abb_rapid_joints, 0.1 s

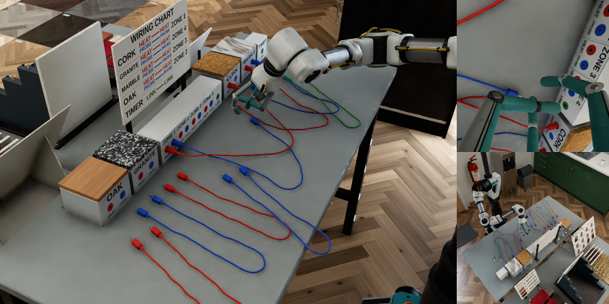R joints 70 32 -68 108 45 -104 88, 680 -147 81, 42 -19 -89, 80 -38 46, 39, tips 0 37 173, 17 10 199, -18 10 199. Torso joints 331. Base. Camera 284 1056 936, 27 -73 -62, -94 -35 0
MoveAbsJ [69.6,31.6,-68.4,107.6,44.7,-104.5,88.1], vmax, fine, tool0;
g_MoveTo 38.6;
Set_thumb [0.0,37.1,173.0];
Set_index [17.2,9.8,199.3];
Set_middle [-17.7,9.7,199.0];
Set_torso [330.9];
Set_base [0.0,0.0,0.0];

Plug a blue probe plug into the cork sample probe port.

MoveAbsJ [67.6,36.2,-67.6,112.3,45.2,-106.7,92.8], vmax, fine, tool0;
Set_thumb [0.0,37.3,172.2];
Set_index [17.8,9.9,199.7];
Set_middle [-17.6,9.6,199.1];
Set_base [0.1,0.0,0.0];
